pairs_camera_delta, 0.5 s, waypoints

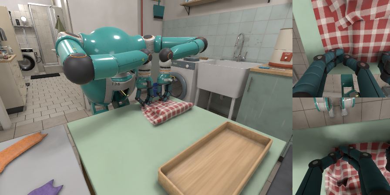R -8 32 723, 1 92 38, 83 -22 52, 0, tips 0 -7 143, 12 5 144, -12 6 145. L 97 6 785, -1 93 38, -83 20 -52, 0, tips 0 1 145, 12 -2 146, -12 -1 146. Base. Camera 1118, 1 -93 -38

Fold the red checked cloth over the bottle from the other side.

R: position x=+3 y=+2 z=+3 rotation rx=+0.2 ry=+0.0 rz=-0.1 thumb thumb_x=+0 thumb_y=+12 thumb_z=-5 index index_x=+0 index_y=-10 index_z=-4 middle middle_x=+0 middle_y=-10 middle_z=-4 | L: position x=-3 y=+3 z=-1 rotation rx=+0.4 ry=-0.5 rz=+0.1 thumb thumb_x=+0 thumb_y=-17 thumb_z=-10 index index_x=+0 index_y=+15 index_z=-7 middle middle_x=+0 middle_y=+14 middle_z=-7 | base forward=+0 left=+0 turn_left=+0.0
